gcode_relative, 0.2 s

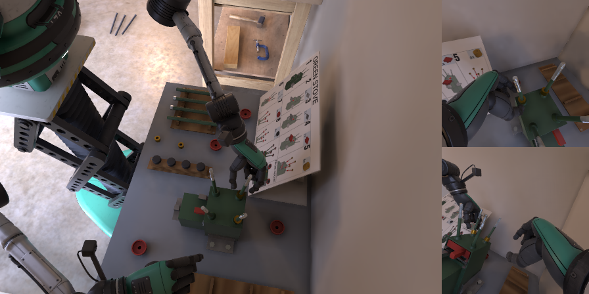R 444 -367 230, 59 49 -64, 68 14 72, 20, tips 15 23 124, 15 71 125, 7 43 74, -10 40 66, -21 39 60. L 537 -165 190, -13 -53 -84, -99 2 14, 19, tips 15 -23 124, 15 -71 125, 7 -43 74, -10 -40 66, -21 -39 59. Base. Camera 511 -445 883, -7 49 -87, 99 17 2

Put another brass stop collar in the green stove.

T1 G91 G1 X0.0 Y0.0 Z0.0 A0.0 B0.0 C0.0 S19.8
T2 G91 G1 X1.6 Y15.9 Z21.0 A0.0 B0.0 C0.0 S18.9
